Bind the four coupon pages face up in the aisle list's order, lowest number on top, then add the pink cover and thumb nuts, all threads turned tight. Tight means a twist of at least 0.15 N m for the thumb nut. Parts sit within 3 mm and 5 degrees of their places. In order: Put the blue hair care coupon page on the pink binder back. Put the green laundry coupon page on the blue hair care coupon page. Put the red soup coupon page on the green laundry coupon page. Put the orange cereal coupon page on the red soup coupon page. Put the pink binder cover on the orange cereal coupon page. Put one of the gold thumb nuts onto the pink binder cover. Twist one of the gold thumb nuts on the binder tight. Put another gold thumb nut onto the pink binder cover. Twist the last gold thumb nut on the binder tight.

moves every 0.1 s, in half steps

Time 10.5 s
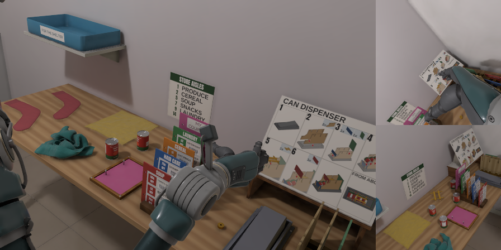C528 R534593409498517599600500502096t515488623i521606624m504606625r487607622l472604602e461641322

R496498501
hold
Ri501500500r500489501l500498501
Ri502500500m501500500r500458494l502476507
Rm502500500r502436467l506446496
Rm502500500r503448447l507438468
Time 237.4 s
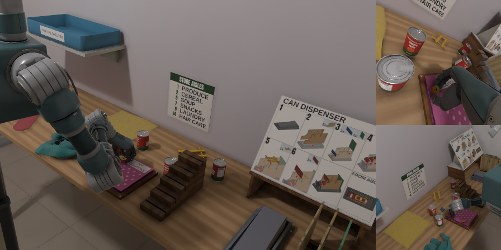C528 R450702543501600500595499530025t514528624i524569625m507567625r490541558l478540552e450659456

R501500498502394501500
R501500498501392502500i500499500r500500503
R498500499499392502500r500500502l501500502e592428456
R498500501499392502500r500500502
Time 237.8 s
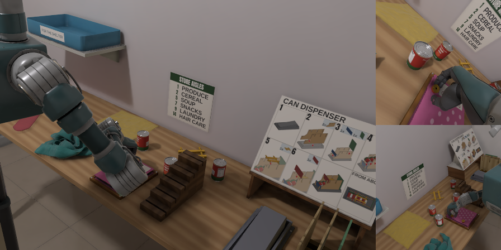C528 R450702543501600500547499588027t515526624i524568626m507568625r490540563l478539556e470646444

R498500501499394502500t500499500r500500502
R498500499499398504500r500500502l500500502e579406521
R500500500501412504500i500499499
R499500502501426502500
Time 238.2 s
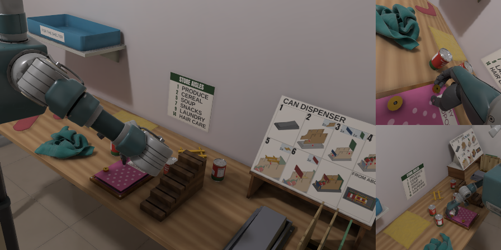C528 R450702544501600500476500597028t515525624i524568626m507568625r490540565l479539559e485628448

R500500500499434502500i499499499
R499500502500436500500
R499500502500436500500i500499500
R498498501499436502500m500501500
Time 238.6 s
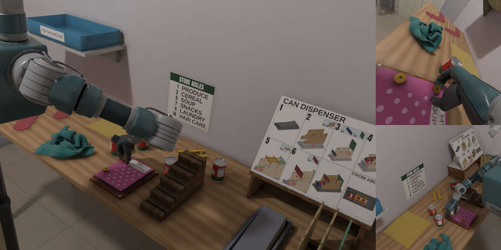C528 R451702544502600500434501575028t515525624i523569625m507567625r490540565l478539559e491617458

R496498501499430502500e483526530
R493498502499412502500i500498500
R494498500500398500500
R494498505500392500500
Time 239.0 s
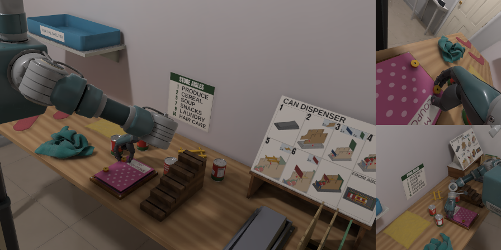C528 R450702544501600500403501523027t515525624i524567625m507568625r490540565l478539559e486621469

R496498505500398500500t500504500i500497500m500496500r500500501l500500501
R497498503500416500500i500496500e468492580
R498498499498442499500t500504500i500496500m500495500
R498498499498472499500t500504500i500501500m500495500
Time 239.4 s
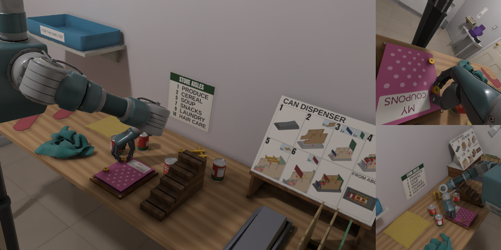C528 R450702545500600500407500463021t515529624i524565625m507564625r490540566l478539560e480620484

R498500499501492498500i500501500m500495500
Rt500499500i500499500m499500500
Rt501508498i499494499m499496498r500500499l501500499
Rt502519493i498489497m499491495r500500497l501500497
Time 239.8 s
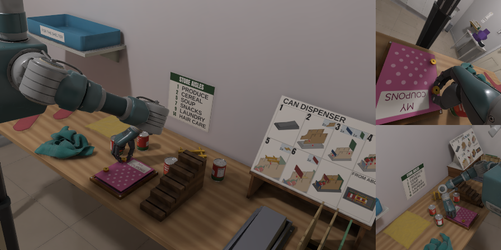C528 R450702545501600501408501460019t515530624i524564625m506563625r490540566l478539560e480620485

Rt503526490i498487495m500487494
R498500499500510500500t502518494i499490497m500491496r500500497l501500497
R498500499500524500500r500500497l501500497
R499500498500534500500r500500497
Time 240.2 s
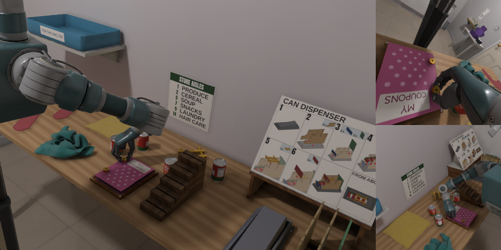C528 R450702545501600501405501467015t515532624i524563625m506561624r490540562l479539556e481621483

R499500498500540500500t502520493i498489497m500490496r500500497l500500498
R498500499500548500500t502523491i497488496m500489495r500500497l500500498
R498502499500556500500t503526490i497486495m500488495l500500498e520500454
R499502498501574498500r500501498l500501498
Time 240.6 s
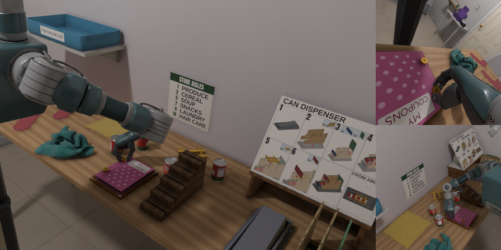C528 R450702545500600500400500502015t514532624i524563625m506561624r491540559l479539553e484621474

R499502498501592498500r499501498
R499502496500594500500
R499502496500586500500e520484441
R499502498501576498500r500501499l500501499
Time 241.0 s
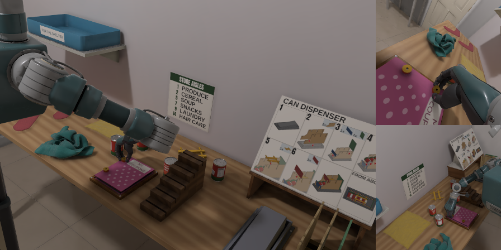C528 R450702544500600500421500562014t514533624i524563625m506561625r490541557l479540552e489620460

R499502498501566498500
R497502497500558500500
R497502497500556500500t504525490r500502499l500501500
R495502496501562498500
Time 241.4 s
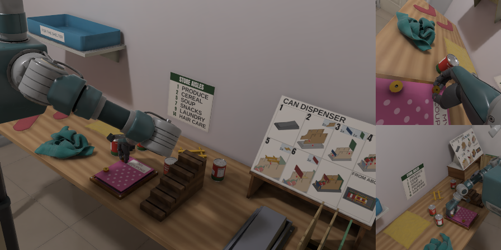C528 R450702544500600500456500590014t514533624i524563625m506561625r490542556l478541551e489620453

R495502496499570498500
R495502496499584498500
R496502499501596498500
R496502499501604498500
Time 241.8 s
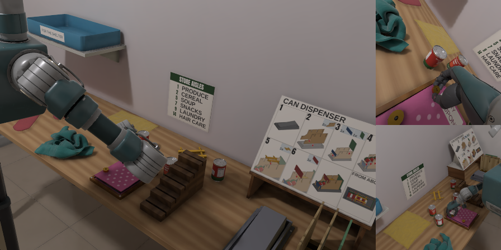C528 R450702543500600500514500599015t515533624i524563625m506561625r490543556l478542551e478637444

R496502501501608498500
R496500501499608498500e411576534
R496500501499608498500
R495500503499608498500e408556564
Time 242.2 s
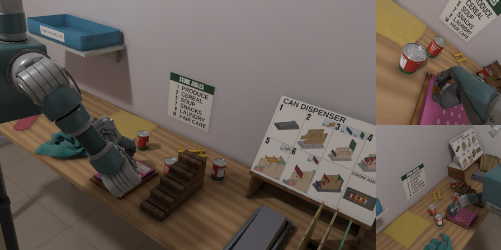C528 R450702543500600501579499561015t515532624i524563625m506561625r490543556l478542551e460653449

R494500500499608498500t504523491i497487496m500490496
R494500500499594498500t502511497i499494498m500495498
R494500500498574499500t502500500i500501500m499500500e437518558
R494500500498544499500t502499500m499500499
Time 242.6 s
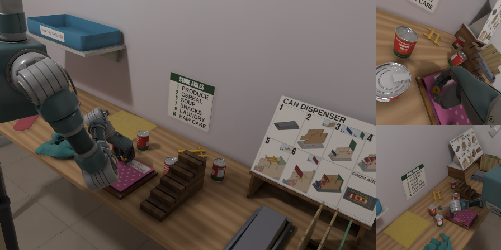C528 R450702544501600501600499498016t512532624i525563625m506563625r490543556l478542551e443661462

R496500499t503498500i500502500m500500499
R497500497498500499500t502498500i500502500m500501499
Rt501496500i500504500m500503500
R496500501500496500500t501497500
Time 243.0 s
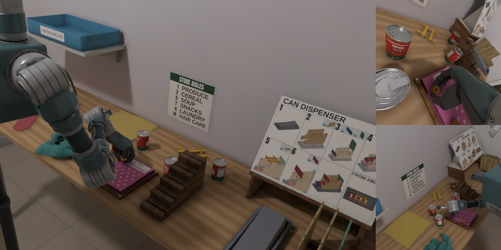C528 R449702543501600501600499492022t514529624i525566625m506565625r490543556l478542551e442661464

R498500501
R498498499500496500500t500499500i499500500r500499502l500500503
R498498499500496500500t500499500m500501500r500498506l501498505
R498500499500480500500r500498504l501497504
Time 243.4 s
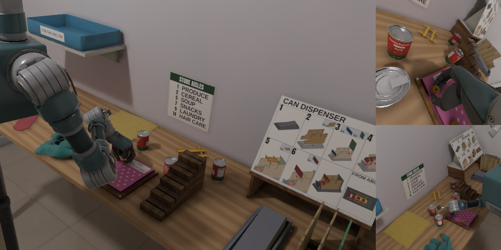C528 R449702543501600501600499494026t515527624i524568625m506567625r490542558l478541554e442661463

R498500499500458500500r500497504l501498504
R501500498500430500500r500498503l500500503e562480452
R500500500500408500500r500499503
R501500498499396502500l500500502e595452434
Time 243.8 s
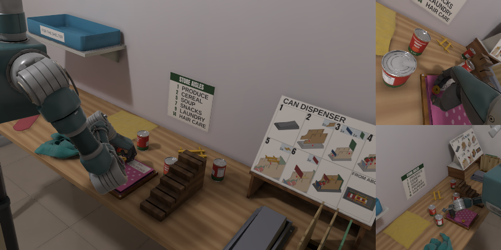C528 R450702543501600500592499540027t515526624i524568625m506567625r490539563l478540558e454657454

R501500498499392502500r500500502
R500500500499392502500r500500502
R498500501499392502500e589422468
R498500501499392502500r500501501
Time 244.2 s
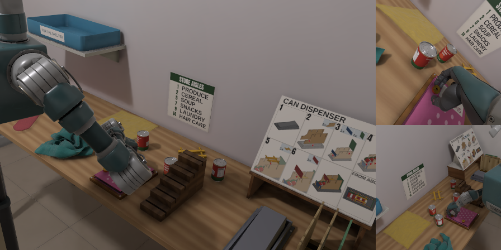C528 R450702543501600500536500593027t515526624i523568625m506568625r490539565l478539559e473643444

R500502500501394502500
R500502500501406502500e570406531
R502500501499422502500
R499500502499432502500
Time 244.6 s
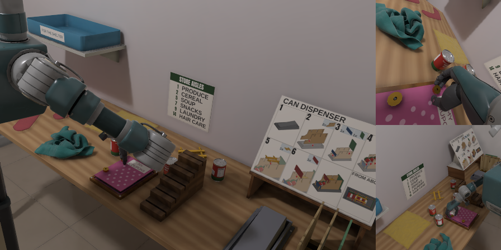C528 R450702544501600500468500595026t515526624i523568625m506568625r490540566l479539559e487625450

R499500502499436502500
R502500501500438500500
R501500502500438500500
R497500503499436502500t500499501e488518526
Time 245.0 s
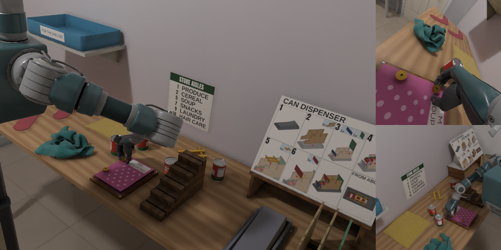C528 R451702544501600500429501571027t515526624i524569625m506567625r490540566l479539559e491615460

R495498503499422502500m501501501e476540532
R494498500499404502500
R495500503499394502500t499500500
R494500505500392500500t499502500i500498500m500498500e465500598
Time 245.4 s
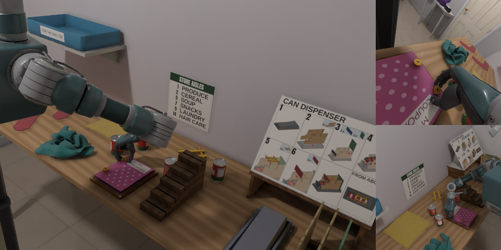C528 R450702544500600500401500513028t516526625i524568625m507568626r490540566l479539559e485621471

R495500503500406500500t499506500i500495500m500494500
R498500501500428500500
R498500499500458500500t500505500i500495500m500494500
R498500499499482498500t499505500i500500499m500499500
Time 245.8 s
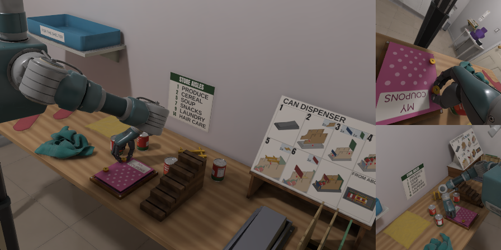C528 R450702545500600501408500461019t516530625i524565626m507563626r490540566l479539559e480620485

R500500500499496498500t500509498i499495499m499495498
R500500500t501520493i499490497m499491496r500500497l500500498
R498500499500502500500t503528488i498484495m499485493l501500497
R498500499500512500500t503528488r500500497
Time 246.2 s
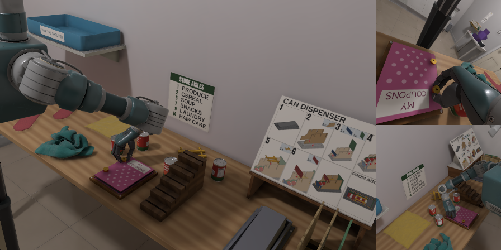C528 R450702545500600500408500460015t516533624i524564625m506562626r490540564l479539557e479620485

R498500499500524500500t503528488i497483495m499484493r500500497l501501498
R499500498501534498500r500500497l500500498e516500474
R498500499501540498500i497484494r500500497l500500498
R498500499500548500500i497484494r500500497l500500498
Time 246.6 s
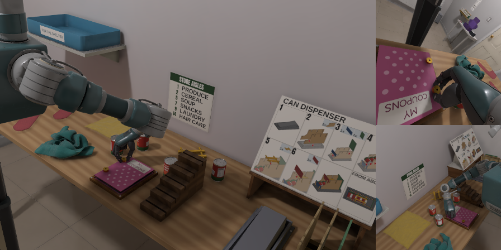C528 R450702545501600500402501481014t512534624i524563626m505562625r491540560l479540555e482621480

R498500499500556500500
R498500499501574498500t509528488r500501498l500501498e523498436
R498500499501590498500
R499500498502578501500
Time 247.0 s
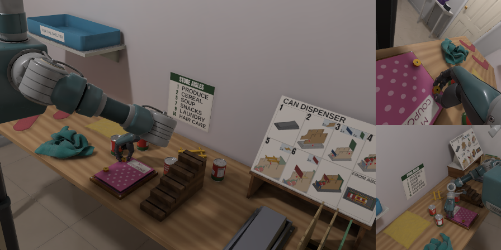C528 R450702544501600500406501533013t509534624i525562625m505562625r491541558l479541553e487621467

R498500499502550501500t513528488r499501499l500501498
R498500499501534498500
R500500500501530498500t516528488m500484492r499501499e509490484
R500500500500528500500
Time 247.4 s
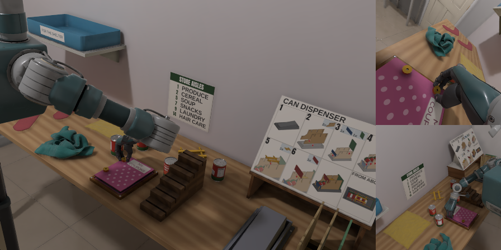C528 R450702544500600501420500560012t508534623i525561625m505562626r490541557l478542551e489620460

R500500500500528500500t517528487r500501499
R500500500501526498500
R498500499501524498500t519528487i496485494r500501499
R498500499500498500500
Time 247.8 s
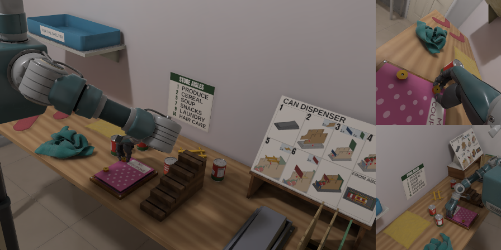C528 R450702544500600501432500573012t508535623i525561625m505562625r490542556l478542551e490619458

hold
Ri495483494r500501500
hold
hold
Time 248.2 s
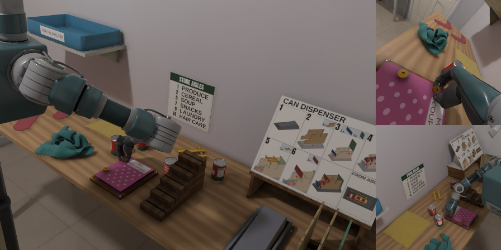C528 R451702544500600501428499569013t512534624i524563625m505561625r490543556l478542551e490619458

R496500501t513523491i497485495m501488495
Rt505509497i499494498m501495498
Rt500499500i500501500m500501500
Ri500502500
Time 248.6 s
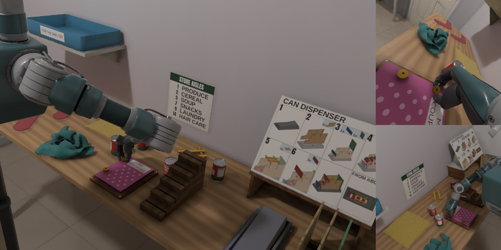C528 R450702544500600501428499569016t510531624i525563625m505563625r490543556l478542551e490619458

Rt501499500i500503500m499501500
R498500499t502499500i500503500m500502500
Rt503495500i500505500m500505500r500499501l500500501
Rt504488500i499510500m501512500r500498503l500499503
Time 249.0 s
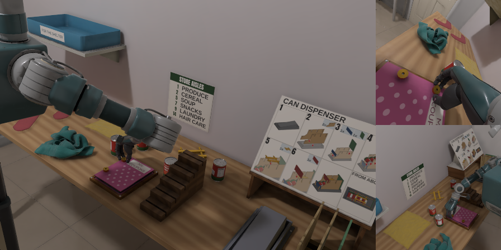C528 R450702544500600501428499570023t512529624i525568625m505566625r490543557l478542551e490619458

Rt504486500i499507500m501514499r500497505l501497504
Rt504488500m502512499r500498506l500499504
Rt501497501m501504500r500499504l500499503
Rt500502501m500497501l500500502
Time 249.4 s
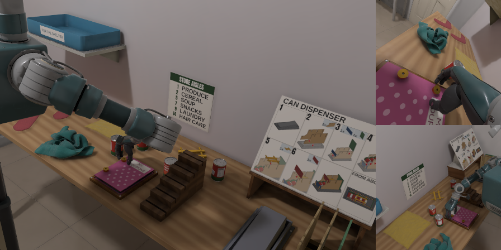C528 R450702544500600501428500570045t516516624i524574625m506579625r490540563l478540556e490619458

Rm500495501r500500502
Rt499504500r500500502l501500502
Rr500500502
Rt499503499r500500502
R498498501t499501500i500502500m500502500l500500502
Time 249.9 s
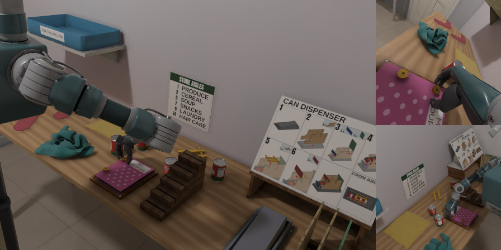C528 R450702544500600501428500570039t515520624i524574625m506574625r490540565l479539558e490619458

R498490501t499499500i500503500
R498480501500502500500t500498500i500502500
R497462503500508500500t500492500i500506500m500506500
R498442508500516500500t501498500i500501500m500501500
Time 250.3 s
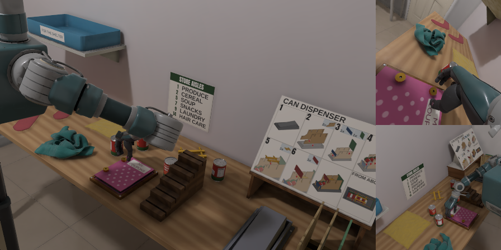C528 R450696545500600501431499573047t515516624i524578626m506579626r490540566l478539559e491617458

R500424513501528498500t500494500i500506500m500505500
R501414517498536499500t500491500i500509500m500509500
R501416519498536499500t500489500i500510500m500511500
R499426518500534500500
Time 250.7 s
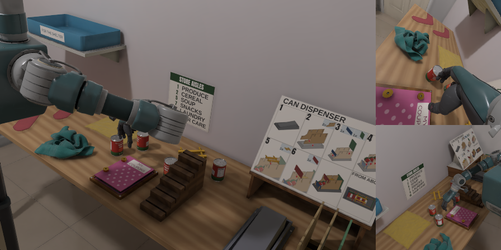C528 R451679548501600500451500587066t515507625i524587626m506588626r490540566l478539559e494609455

R498446512500526500500
R498466508500516500500
R497482503500508500500
hold
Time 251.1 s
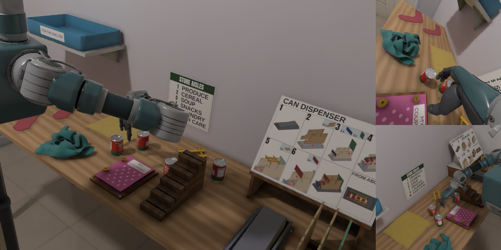C528 R451672550500600501460500592070t515504625i524589626m506590626r490540566l478539559e495607455

hold
R498500501
hold
hold
hold
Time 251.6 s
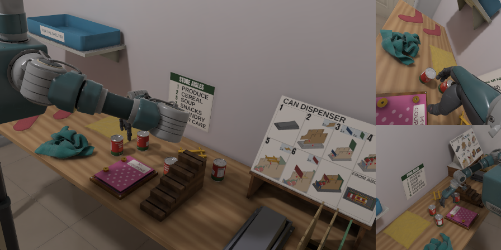C528 R451672550500600501460500592070t515504625i524589626m506590626r490540566l478539559e495607455

hold
hold
hold
hold
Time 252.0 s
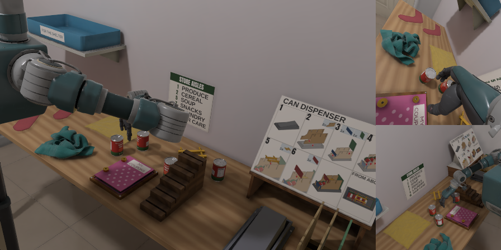C528 R451672550500600501460500592070t515504625i524589626m506590626r490540566l478539559e495607455

hold
hold
hold
hold
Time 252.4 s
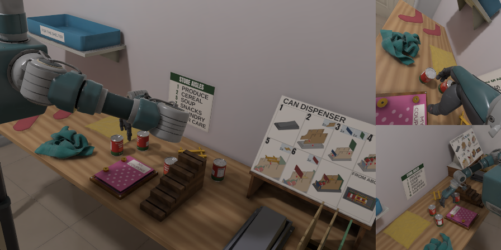C528 R451672550500600501460500592070t515504625i524589626m506590626r490540566l478539559e495607455

done
